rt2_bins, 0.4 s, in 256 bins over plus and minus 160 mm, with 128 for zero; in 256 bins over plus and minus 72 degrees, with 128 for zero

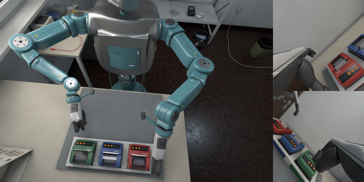R 604 -153 129, 49 13 -86, 83 22 50, 0, tips 29 49 86, 18 41 122, 6 44 75. L 689 193 163, 4 -1 -100, -100 2 -4, 96, tips 15 28 113, 21 -122 113, 4 -122 115. Base. Camera 789 97 830, -52 0 -85, -7 100 4

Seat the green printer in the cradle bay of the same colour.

0 146 130 125 128 128 119 255 127 126 127 128 128 128 128 128 128 128 128 128 128 128 128 0 128 128 128 128 128 128 128 128 128 128 128 128
